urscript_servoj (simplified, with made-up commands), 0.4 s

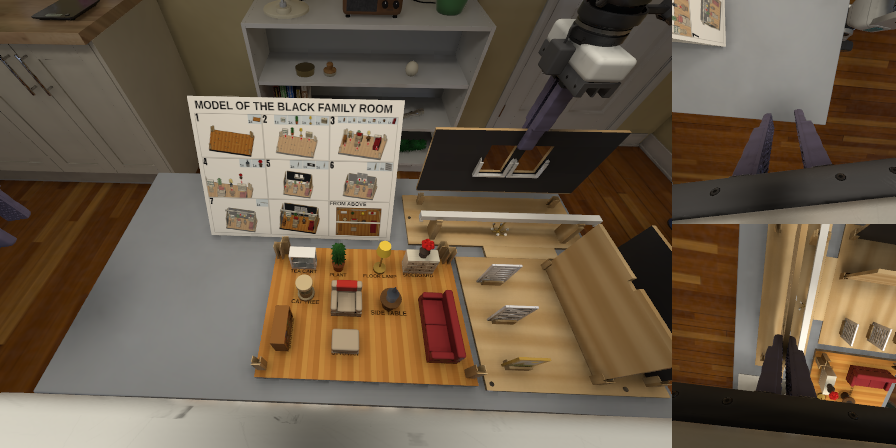R joints 103 41 -101 66 -81 92 -65, 575 -325 239, 1 0 -100, -100 1 -1, 6. L joints 111 87 -88 118 102 -109 -43, 330 410 286, 0 0 -100, -97 -23 0, 30. Torso joints 384. Base. Head 2 54. Camera 143 2 563, 59 2 -81, 3 -100 0
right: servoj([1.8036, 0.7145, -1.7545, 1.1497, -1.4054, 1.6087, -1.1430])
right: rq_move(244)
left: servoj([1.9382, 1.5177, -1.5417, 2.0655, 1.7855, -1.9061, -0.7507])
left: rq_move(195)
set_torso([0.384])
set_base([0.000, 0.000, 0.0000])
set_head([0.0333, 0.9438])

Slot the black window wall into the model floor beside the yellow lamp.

right: servoj([1.8533, 0.7186, -1.7122, 1.4529, -1.3645, 1.6390, -0.8400])
right: rq_move(254)
left: servoj([1.9383, 1.5185, -1.5418, 2.0665, 1.7849, -1.9057, -0.7507])
set_base([0.000, 0.000, -0.0002])
